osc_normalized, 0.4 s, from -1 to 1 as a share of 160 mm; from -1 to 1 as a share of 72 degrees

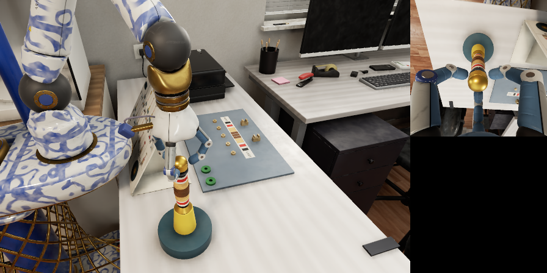R 338 -255 240, 1 0 -100, 41 91 0, 41, tips 0 -29 132, 24 14 133, -25 14 132. Base. Camera 284 -670 607, 21 79 -57, 96 -27 -1

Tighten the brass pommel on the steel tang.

[-0.003, -0.003, 0.001, -0.003, 0.004, 0.306, 0.43, 0.000, 0.000, 0.000, 0.000, 0.000, 0.000, 0.000, 0.000, 0.000, 0.000, 0.000, 0.000]
